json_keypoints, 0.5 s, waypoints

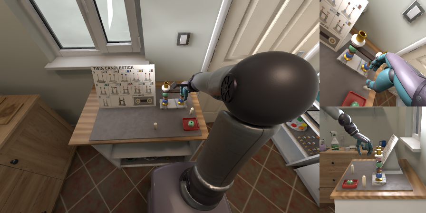R 515 -32 207, -1 0 -100, 100 0 -1, 33, tips 15 23 124, 24 71 125, 6 71 125, -10 40 65, -21 39 59. Base. Head -4 52. Camera 17 148 753, 62 -4 -78, -7 -100 0
{"arm": {"points": [516.3, -32.1, 326.6, 489.0, -32.1, 206.8, 541.7, -31.9, 206.4], "thumb": [14.9, 23.2, 124.0], "index": [23.5, 70.5, 125.5], "middle": [6.3, 71.1, 124.9], "ring": [-9.8, 40.3, 65.5], "little": [-21.2, 39.1, 59.2]}, "base": [0.0, 0.0, 0.000], "head": [-0.071, 0.901]}

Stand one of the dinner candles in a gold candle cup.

{"arm": {"points": [507.1, -64.8, 297.2, 485.1, -79.6, 177.2, 529.0, -49.5, 177.2], "thumb": [14.9, 22.6, 124.0], "index": [23.5, 70.6, 125.5], "middle": [6.3, 71.2, 124.8], "ring": [-9.9, 40.4, 65.7], "little": [-20.9, 39.1, 59.2]}, "base": [-0.2, 0.1, 0.000]}
